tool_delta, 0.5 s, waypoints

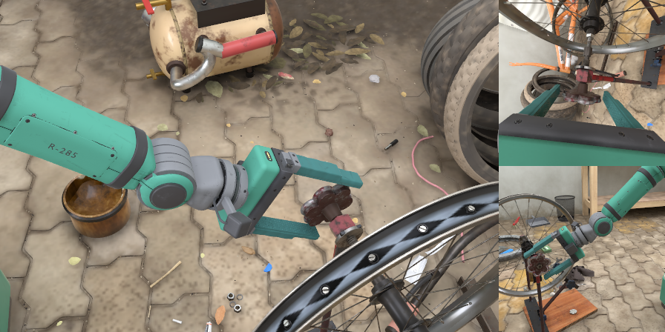R 123 670 501, 85 50 18, -47 86 -19, 107. Camera 1075, 0 76 66, 100 0 0

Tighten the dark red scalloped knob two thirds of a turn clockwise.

R500502500462499492500
